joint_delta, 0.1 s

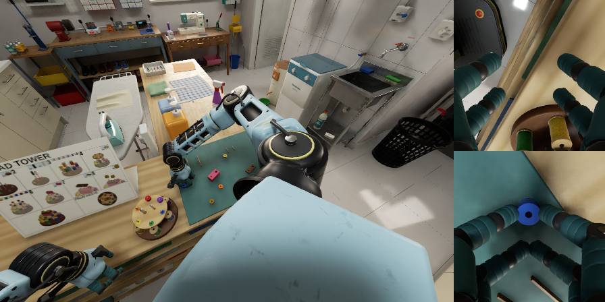R joints 74 52 -111 94 76 -57 30, 443 -266 24, 0 0 -100, 95 31 0, 15, tips 19 -16 130, 19 15 131, -19 7 127, -19 -7 127. L joints 94 26 -128 100 -93 54 66, 424 107 77, -1 0 -100, 99 -14 -1, 48, tips 19 32 131, 19 -32 131, -19 -32 131, -19 32 131. Torso joints 889. Base. Head -60 50. Camera 93 -67 684, 32 -55 -77, -86 -51 0

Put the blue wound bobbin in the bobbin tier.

R505505501508501494502485t500508497i500487495m500498499r500502499 L500500500500500500500499t500500500i500500500m500500500r500501500 E500500
